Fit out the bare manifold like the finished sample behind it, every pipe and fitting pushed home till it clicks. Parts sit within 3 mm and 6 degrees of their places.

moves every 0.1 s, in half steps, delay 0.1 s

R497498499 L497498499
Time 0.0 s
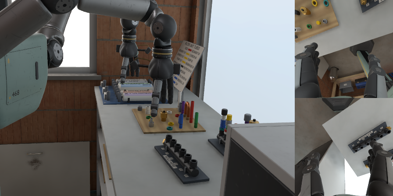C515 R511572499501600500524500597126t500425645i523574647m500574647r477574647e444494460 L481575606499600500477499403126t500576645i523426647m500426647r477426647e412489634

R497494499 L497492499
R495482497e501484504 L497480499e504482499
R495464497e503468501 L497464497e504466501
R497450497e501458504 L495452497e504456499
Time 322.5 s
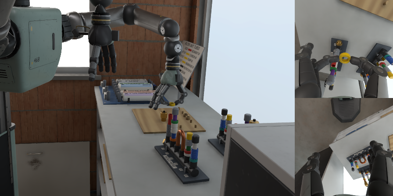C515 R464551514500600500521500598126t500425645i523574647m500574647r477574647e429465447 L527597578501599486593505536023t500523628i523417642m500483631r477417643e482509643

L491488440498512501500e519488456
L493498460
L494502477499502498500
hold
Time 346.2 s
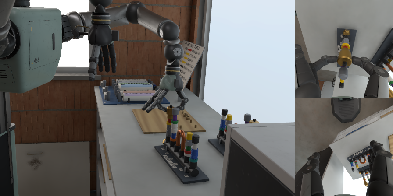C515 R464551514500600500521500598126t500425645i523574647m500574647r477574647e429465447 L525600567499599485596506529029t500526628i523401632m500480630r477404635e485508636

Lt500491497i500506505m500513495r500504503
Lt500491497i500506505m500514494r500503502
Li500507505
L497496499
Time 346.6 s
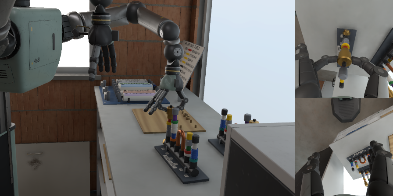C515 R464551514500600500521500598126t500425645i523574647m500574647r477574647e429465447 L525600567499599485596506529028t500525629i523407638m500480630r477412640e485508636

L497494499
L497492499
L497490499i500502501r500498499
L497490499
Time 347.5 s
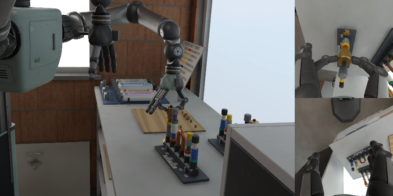C515 R464551514500600500521500598126t500425645i523574647m500574647r477574647e429465447 L525599567498599485596506529028t500525629i523415642m500480631r477411640e485507636

L498496501t500500499i500499499m500501500
L496498501t500501500m500499500
Li500498499
Lt500501500m500500499
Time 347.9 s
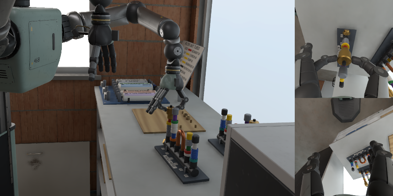C515 R464551514500600500521500598126t500425645i523574647m500574647r477574647e429465447 L525599567499599485596506529032t500527630i523414642m500478632r477411640e485507637

L498494501t500501500m500499499
L497468499t500505499i500500499m500495499r500499499
L497442497t500506499i500494496m500493499r500493495
L499432492t500503499i500489492m500495499r500492494
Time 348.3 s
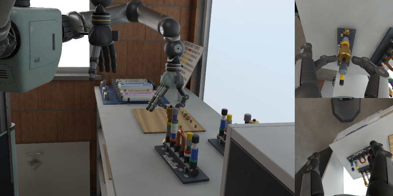C515 R464551514500600500521500598126t500425645i523574647m500574647r477574647e429465447 L525593567499599485596506529039t500530629i523413641m500474631r477410639e484505637

L502442480503500501500t500500499i500487490m500498500r500492494e501464470
L510466454505500503500t500499500i500491493r500495496e512458433
L517496431509500503500i500492493e523470398
L523526417516500505500t500499501i500494495r500496496
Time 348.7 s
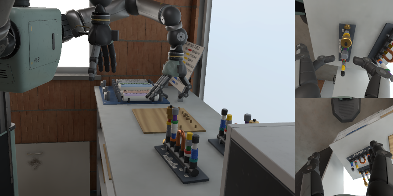C515 R464551514500600500521500598126t500425645i523574647m500574647r477574647e429465447 L528586558497599489596506529042t500531628i523402633m500472631r477402633e486497624

L523548417521500506500r500496496
L520558426518500504500i500496496
L512562441516500503500i500498498r500498498
L507558464511500501500i500498498
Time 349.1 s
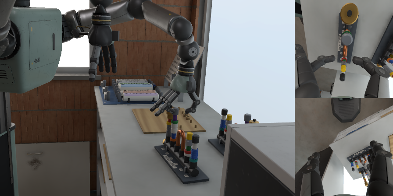C515 R464551513500600500521500598126t500425645i523574647m500574647r477574647e429465447 L533598542492600503595506530041t500530629i523400631m500472631r477403634e491503595

L502548480504500501500i500497497
L501534496
L498524501
L499522503
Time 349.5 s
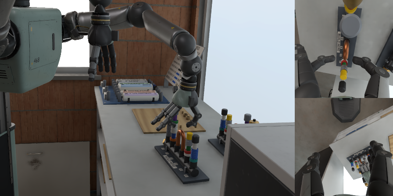C515 R464551513500600500521500598126t500425645i523574647m500574647r477574647e429465447 L533607539492600505595506530041t500530629i523400631m500472631r477404635e492509588

L498522501i500497498
L498518501
L498512501
L497506503
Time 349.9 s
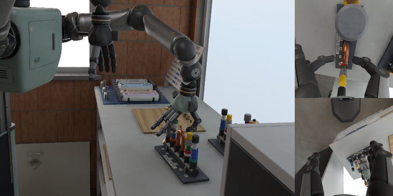C515 R464551513500600500521500598126t500425645i523574647m500574647r477574647e429465447 L533611539492600505595506530041t500530629i523398630m500472631r477404635e492512588

hold
hold
hold
hold
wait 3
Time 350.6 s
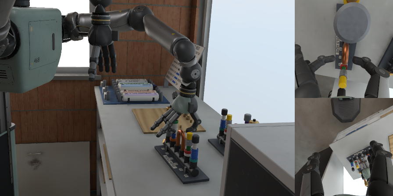C515 R464551513500600500521500598126t500425645i523574647m500574647r477574647e429465447 L533611539492600505595506530041t500530629i523397629m500472631r477404635e492512588

hold
Lt500496500m500504500r500493494
Lt500495500m500505500
Lt500495500m500505500
Lm500505500
Lt500497500m500505500
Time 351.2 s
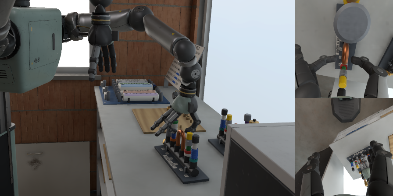C515 R464551513500600500521500598126t500425645i523574647m500574647r477574647e429465447 L533611539492600505595506530031t500525629i523397629m500477631r477399631e492512588

Lm500505500
Lt500497500m500505500
Lt500496500m500505500
Lt500496499m500505500
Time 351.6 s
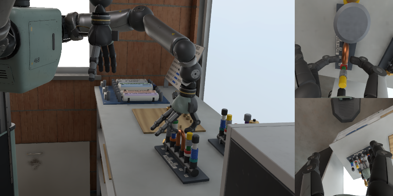C515 R464551513500600500521500598126t500425645i523574647m500574647r477574647e429465447 L533611539492600505595506530022t500522630i523397629m500483631r477399630e492512588

Lt500496499m500505500
Lt500496499m500505500
Lt500496500m500505500
Lt500496500m500505500
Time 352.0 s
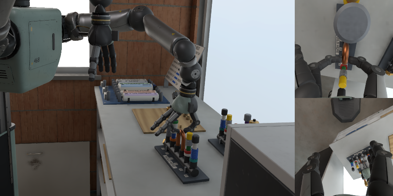C515 R464551513500600500521500598126t500425645i523574647m500574647r477574647e429465447 L533611539492600505595506530013t500519629i523397629m500488631r477399630e492512588

Lt500501500m500502500
L497500503t500497498i500502502m500506497r500500499
Lt500493495i500506505m500511492r500503502
Lt500490494m500515489r500506505
Li500506505m500514491r500506505
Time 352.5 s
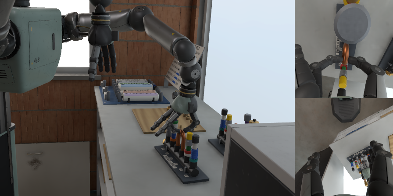C515 R464551513500600500521500598126t500425645i523574647m500574647r477574647e429465447 L533611539492600505595506530009t500517628i523401632m500490630r477403634e492512589

Lt500490495i500506505m500516490r500504503
Li500507505r500504502
Li500507505r500503502
Li500506504r500504502
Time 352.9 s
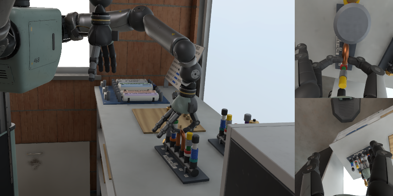C515 R464551513500600500521500598126t500425645i523574647m500574647r477574647e429465447 L533611539492600505595506530009t500517629i523408638m500490630r477410639e492512589

Li500506504r500506503
hold
Lr500506503
Lr500506503
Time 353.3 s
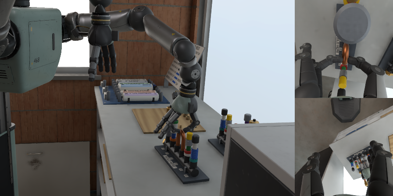C515 R464551513500600500521500598126t500425645i523574647m500574647r477574647e429465447 L533611539492600505595506530009t500517629i523414642m500490630r477416642e492512589

hold
hold
L498496501
L498494501
L498492501
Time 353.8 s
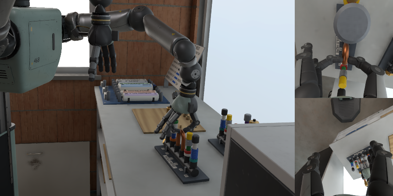C515 R464551513500600500521500598126t500425645i523574647m500574647r477574647e429465447 L533611539492600505595506530009t500517629i523415642m500490631r477421645e492512588

L496490501
hold
L499490503
hold
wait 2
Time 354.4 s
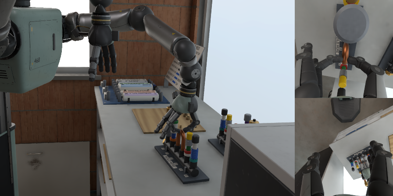C515 R464551513500600500521500598126t500425645i523574647m500574647r477574647e429465447 L533611539492600505595506530009t500517629i523415642m500490632r477422645e492512589

L496494501t500492495m500513491r500501500
L497498503t500497498m500505497
Lt500501500m500499500r500499500
Lr500499500
Lt500502500m500499500
L496498501
L496486501t500504500m500497500
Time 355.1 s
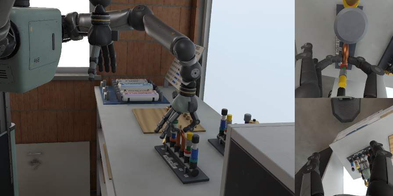C515 R464551513500600500521500598126t500425645i523574647m500574647r477574647e429465447 L533611540492600505595506530012t500518629i523415642m500489632r477421645e492512589

L496468501t500506500i500494496m500492499r500492496
L496442501t500508500i500491494m500489499r500486492
L491422499t500510500i500487491m500488499r500486492e487450498
L466420501t500511500m500489499r500488491e483434512
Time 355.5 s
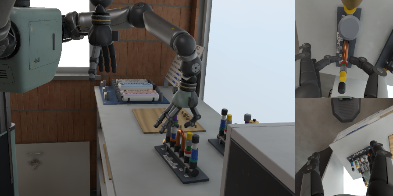C515 R464551513500600500521500598126t500425645i523574647m500574647r477574647e429465447 L533602540492600505595506530026t500524629i523409638m500480631r477411640e491504590

L438432504t500511504i500492494m500489500r500491493e483438531
L416450507t500512509i500495495m500489505r500493494e484446541
L405464506t500512513m500488510r500492493e482452542
L401470505t500512512i500496496m500488513e485464539
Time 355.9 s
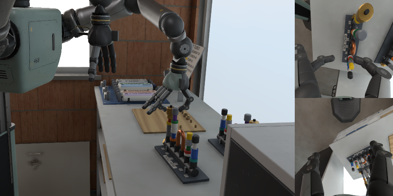C515 R464551513500600500521500598126t500425645i523574647m500574647r477574647e429465447 L519589540493600505595506530053t500537635i523401632m500467634r477402633e487491599

L407478505t500512508i500498498m500489511e490478533
L421480503m500492506e494486525
L440486503t500503501
L458490501t500499500i500495495
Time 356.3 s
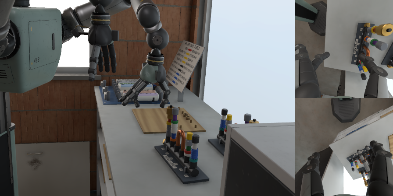C515 R464551513500600500521500598126t500425645i523574647m500574647r477574647e429465447 L502584541493600505595505530079t500550645i523402634m500454646r477399631e485487605

L473492502
L486496502t500499500
hold
hold
